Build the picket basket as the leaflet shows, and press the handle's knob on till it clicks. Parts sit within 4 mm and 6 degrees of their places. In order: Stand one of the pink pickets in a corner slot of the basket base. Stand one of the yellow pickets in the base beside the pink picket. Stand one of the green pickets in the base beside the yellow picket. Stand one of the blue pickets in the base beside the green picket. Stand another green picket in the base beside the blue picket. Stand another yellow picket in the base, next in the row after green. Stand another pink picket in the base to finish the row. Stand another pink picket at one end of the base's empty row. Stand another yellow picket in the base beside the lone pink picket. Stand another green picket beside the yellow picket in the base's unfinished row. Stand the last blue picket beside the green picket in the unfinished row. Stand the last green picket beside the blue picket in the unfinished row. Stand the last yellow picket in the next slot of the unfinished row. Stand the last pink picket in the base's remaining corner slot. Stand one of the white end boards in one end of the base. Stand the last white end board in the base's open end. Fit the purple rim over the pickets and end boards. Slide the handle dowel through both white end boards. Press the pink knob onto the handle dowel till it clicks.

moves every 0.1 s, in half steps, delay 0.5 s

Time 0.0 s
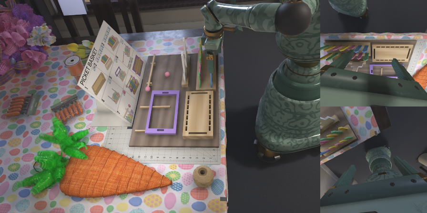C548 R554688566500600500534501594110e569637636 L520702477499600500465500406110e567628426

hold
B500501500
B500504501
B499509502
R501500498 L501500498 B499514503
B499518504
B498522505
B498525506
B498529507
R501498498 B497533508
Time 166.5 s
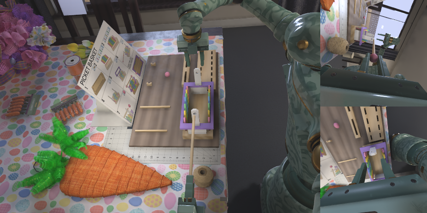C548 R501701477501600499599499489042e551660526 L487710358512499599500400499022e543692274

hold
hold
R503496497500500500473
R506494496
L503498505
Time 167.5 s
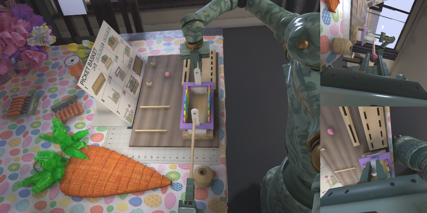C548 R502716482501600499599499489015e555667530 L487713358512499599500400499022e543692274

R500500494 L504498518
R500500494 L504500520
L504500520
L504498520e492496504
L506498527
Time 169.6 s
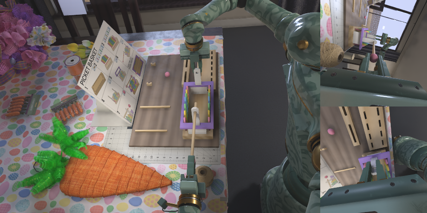C548 R502716482501600500599499488015e554667530 L489712379512501599501400501022e536695279

L516496584
L516496577
L514498564
L511498542
hold
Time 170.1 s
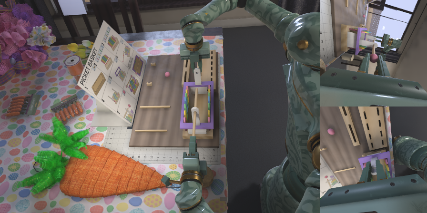C548 R502716482501600500599499488015e554667530 L492712397511500599501400500022e529699286

hold
L506498515
L507498517
L507498523
L508498532503502499500
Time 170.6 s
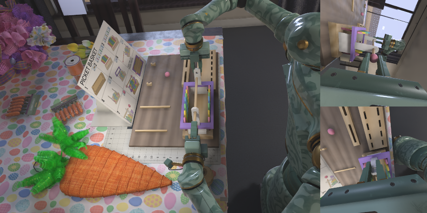C548 R502716482501600500599499488015e554667530 L494712411511500599500400500022e522702294

L509498537
L507498534504502499500
L506498527
L506498519
hold
hold
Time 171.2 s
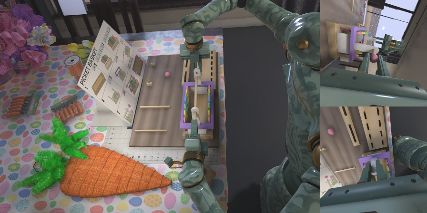C548 R502716482501600500599499488015e554667530 L494712413511500599500400500022e521703295

L506500515502502501500
L506500515504504499500
L506500515
L506500515
hold
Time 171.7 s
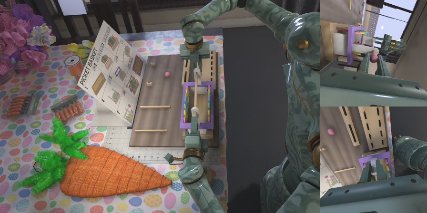C548 R502716482501600500599499488015e554667530 L494712416511498599500400498022e520705298

hold
L508500522
L509500530
L509500537
L509500541
L509500543
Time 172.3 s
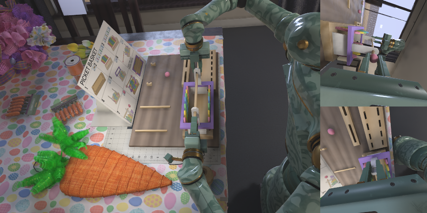C548 R502716482501600500599499488015e554667530 L494712416513496599499400496022e521706298

L509500541
L509500535
R501498490 L509500524
hold
hold
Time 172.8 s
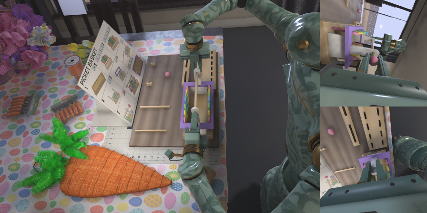C548 R502716482501600500599499488015e555667530 L495712421512496599499400496023e519707301

L507500517503500522506
L507500517506500544500
L506500515508500551506
L504500512509498554500
L502500511509498554500
L502498511509498556500
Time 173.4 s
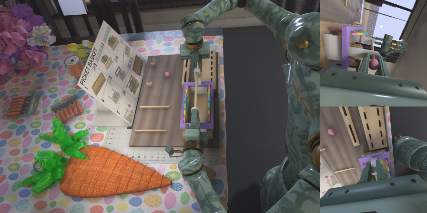C548 R502716482501600500599499488015e555667530 L495712424512496599499400496022e517707304

L502498513509498556500
L502498513511498554500
L502498511511498554500
L502496511511498554500e504516512
L502496511511498556500
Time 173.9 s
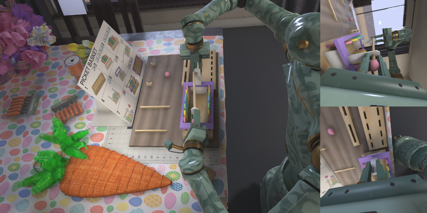C548 R502716482501600500599499488015e554667530 L496712424513496599543410491022e519711305

L504496512511498556500
L504498512509500554500
L504496512509500554500
L504496512511500550500
L504496512509500543500
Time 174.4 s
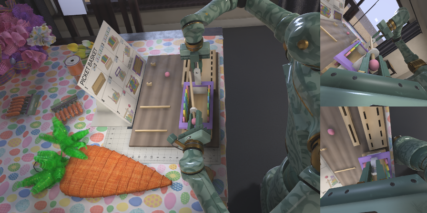C548 R502716482501600500599499488015e554667530 L495713424513496599581443487023e521715305

L504496512506500525500
hold
hold
L505496510501500503500
hold
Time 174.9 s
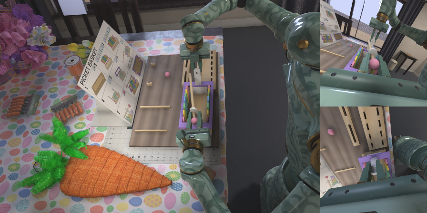C548 R502716482501600500599499488015e554667530 L495713424513496599598488486023e523719307

hold
L505498510
hold
L505498510500502500514
hold
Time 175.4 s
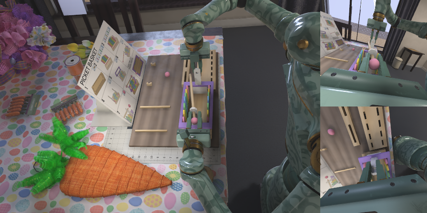C548 R502716482501600500599499488015e554667530 L495713424513495599599500487022e524721307

hold
hold
L504498512
L507496523
L509496535
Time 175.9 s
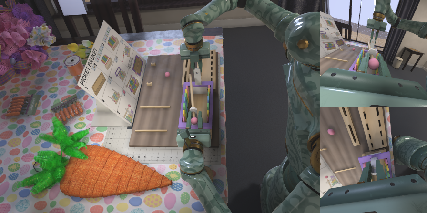C548 R502716482501600500599499488015e554667530 L495713424513495599599500487036e524720307

L510496546
L514494553
R501500498500500500500 L500500500500500500500
R501500496 L501500496
L501498504
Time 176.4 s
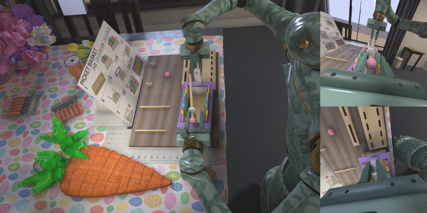C548 R502716482501600500599499487015e555667530 L495713425512496599599500488036e523720307

hold
hold
hold
hold
hold
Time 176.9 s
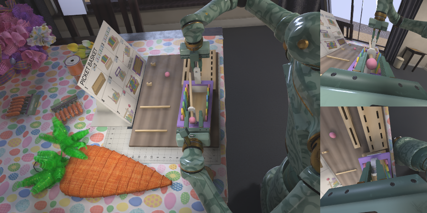C548 R502716483501600502599499486015e555667530 L494713426511497599599499489036e523720308

hold
hold
hold
hold
hold
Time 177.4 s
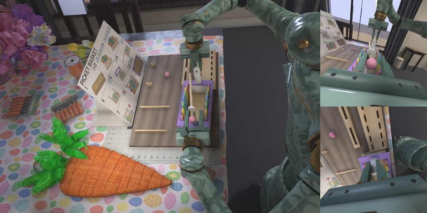C548 R502716484501600501599499486015e555667530 L494713426511496599599499489036e523720308

hold
hold
hold
hold
hold
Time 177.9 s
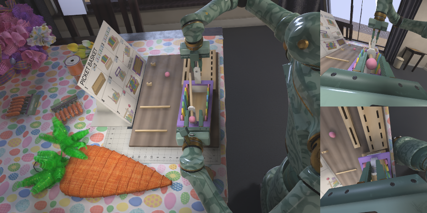C548 R502716484501600501599499486015e555667530 L494713426511496599599499489036e523720308

hold
hold
hold
hold
hold
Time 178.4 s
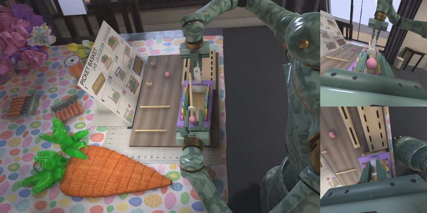C548 R502716484501600501599499486015e555667530 L494713426511496599599499489036e523720308

hold
hold
L506498515500506500500
L508498526500512500500
L511498537500514500500
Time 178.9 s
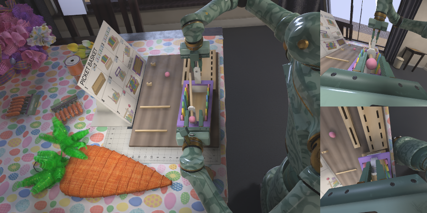C548 R502716484501600501599499486015e555667530 L494713426511496599599499489036e523720308

L513496542500514500500
L518496542500512500500
hold
hold
hold
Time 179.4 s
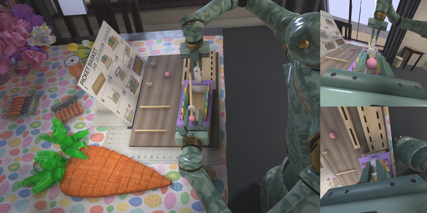C548 R502716484501600502599499485014e556667530 L494713427514497599599499486036e522720310

hold
hold
hold
hold
hold
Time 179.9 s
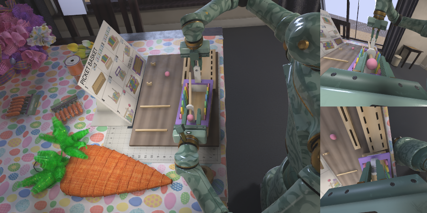C548 R502716485501600503599499484014e556667531 L493713428516499599599500484036e520719311

hold
hold
hold
hold
hold
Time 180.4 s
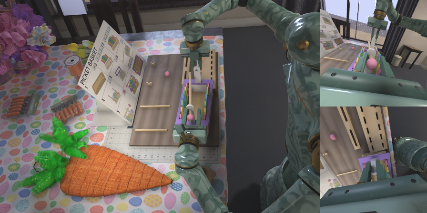C548 R502716485501600503599499484014e556667531 L493713428516499599599500484037e520719311

hold
hold
hold
hold
hold
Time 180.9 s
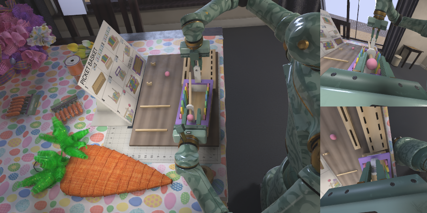C548 R502716485501600503599499484014e556667531 L493713428516499599599500484037e520719311

hold
hold
hold
hold
hold
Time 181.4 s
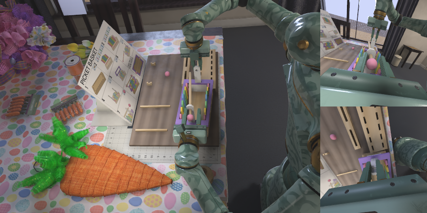C548 R502716485501600503599499484014e556667531 L493713428516499599599500484037e520719311

hold
hold
hold
hold
hold
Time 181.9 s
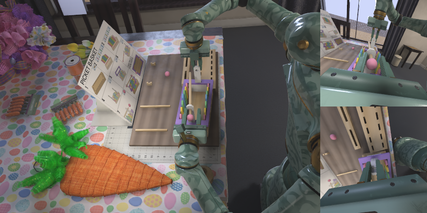C548 R502716486501600503599499484014e556667531 L493713428516499599599500484037e520719311

hold
hold
hold
hold
hold
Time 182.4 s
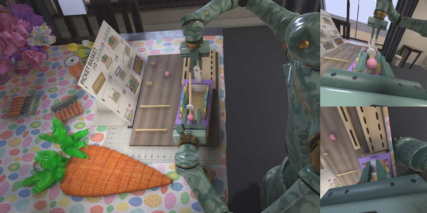C548 R502716486501600503599499484014e556667531 L493713428516499599599500484037e520719311

hold
hold
hold
hold
hold
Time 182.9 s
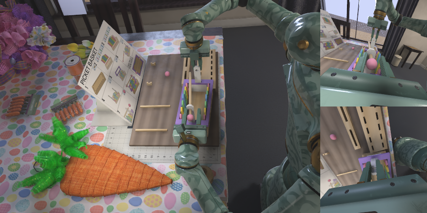C548 R502716486501600503599499484014e556667531 L493713428516499599599500484037e520719312

hold
hold
hold
hold
hold
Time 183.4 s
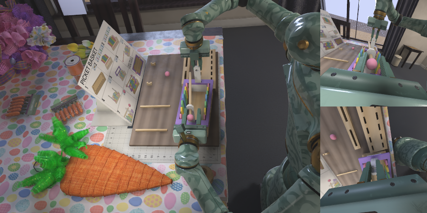C548 R502716486501600503599499484014e556667531 L493713428516499599599500484037e520719312

hold
hold
hold
hold
hold
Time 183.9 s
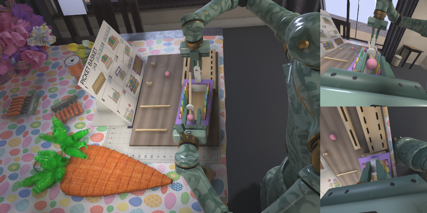C548 R502716486501600503599499484014e556667531 L493713428516499599599500484037e520719312

hold
hold
hold
hold
hold
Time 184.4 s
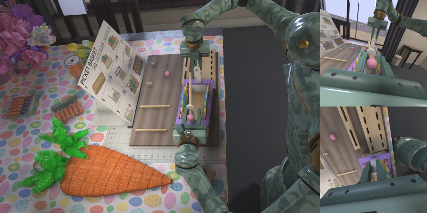C548 R502716486501600503599499484014e556667531 L493713428516499599599500484037e520719312

hold
hold
hold
hold
hold
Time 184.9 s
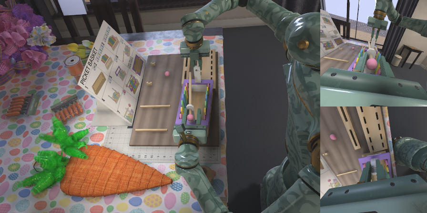C548 R502716486501600503599499484014e556667531 L493713428516499599599500484037e520719312

R499498485 L520496528
L518496521
L518496515
R500498487 L516496508
R501498492 L513496504
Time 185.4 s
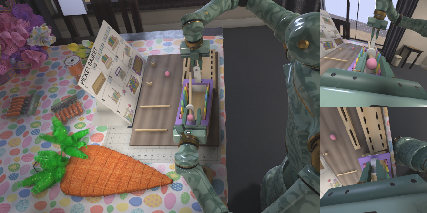C548 R502716486501600503599499484014e556667531 L493713428516499599599500484037e520719312

L509498499
L506498494
R501498498 L503498491
L503498492
hold
